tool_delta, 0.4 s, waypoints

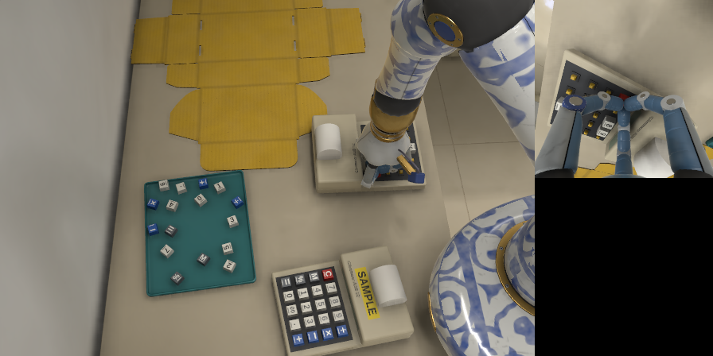R 168 936 516, 0 100 1, -100 0 -2, 2, tips 0 -10 133, 8 5 133, -8 5 133. Base. Camera 974, -4 88 48, 100 4 0

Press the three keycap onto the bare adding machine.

R500501485500500500525t500487500i512507500m489506500 B500500500
